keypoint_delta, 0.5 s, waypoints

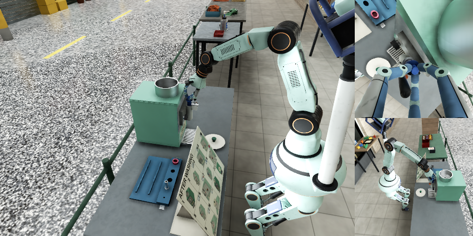R 44 668 1097, -39 92 9, -18 -17 97, 12, tips 0 -13 144, 13 9 147, -10 9 146. Base. Camera 1714, -2 59 80, 100 4 0

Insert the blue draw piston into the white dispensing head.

R502522501492494515497498491t500509496i483492490m512491493 B500500500
